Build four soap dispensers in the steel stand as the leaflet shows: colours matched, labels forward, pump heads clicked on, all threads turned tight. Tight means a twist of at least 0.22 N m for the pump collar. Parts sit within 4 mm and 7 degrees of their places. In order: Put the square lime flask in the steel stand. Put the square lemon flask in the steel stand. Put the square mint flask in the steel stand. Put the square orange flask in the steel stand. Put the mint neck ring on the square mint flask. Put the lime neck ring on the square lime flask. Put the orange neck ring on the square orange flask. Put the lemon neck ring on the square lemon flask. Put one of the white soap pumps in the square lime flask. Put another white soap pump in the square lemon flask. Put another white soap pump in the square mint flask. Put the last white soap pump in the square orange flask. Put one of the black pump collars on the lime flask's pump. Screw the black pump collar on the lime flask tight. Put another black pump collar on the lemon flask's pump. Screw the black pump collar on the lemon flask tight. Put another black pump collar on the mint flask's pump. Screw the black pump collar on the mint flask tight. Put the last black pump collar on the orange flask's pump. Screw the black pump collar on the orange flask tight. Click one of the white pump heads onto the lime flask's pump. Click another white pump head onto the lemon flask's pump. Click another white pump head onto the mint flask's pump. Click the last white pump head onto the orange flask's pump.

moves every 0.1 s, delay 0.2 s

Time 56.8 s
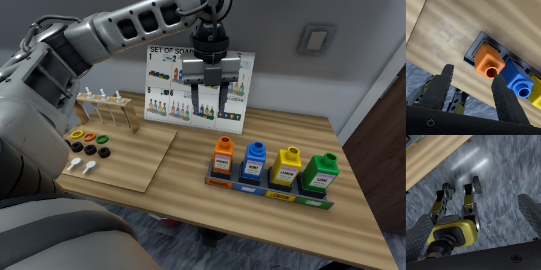C541 R583510251500600500580500440110e605487190 L504562339500600500599500513050e432528334 E537542

L451507515500495501500
L451510515500496500500
L452512515500496500500
L453515515500495501500
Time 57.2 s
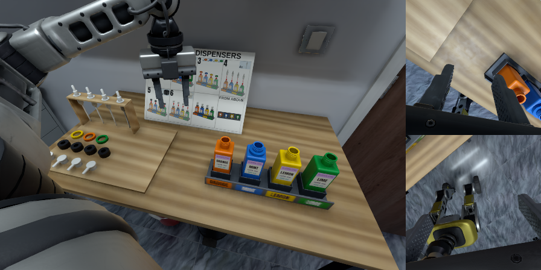C541 R583510251500600500580500440110e605487190 L479562346500600500598500522050e414530324 E537542

L454517515500495501500
L454520515500495500500
L455522514500496500500
L456523514500496500500
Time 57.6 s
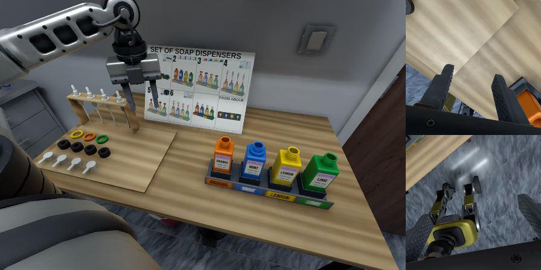C541 R583510251500600500580500440110e605487190 L458569353500600500596500529050e401531312 E537542

L457525513500496500500
L457526513501496501500e490501485
L458528513501495501500e492502488
L460529513500494500500
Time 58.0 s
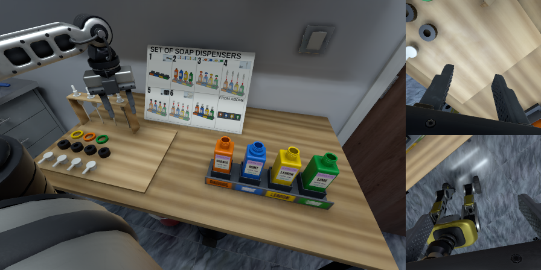C541 R583510251500600500580500440110e605487190 L438579359501600499594500535050e394530302 E537542

L461531513500495500500
L462533512501497500500
L466533510501498500500
L472532508500498501500
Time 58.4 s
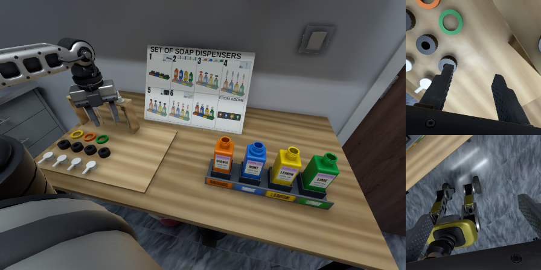C541 R583510251500600500580500440110e605487190 L420592365500600499591500542050e392531299 E537542

L480526507
L488517504501499500500
L494509502
hold
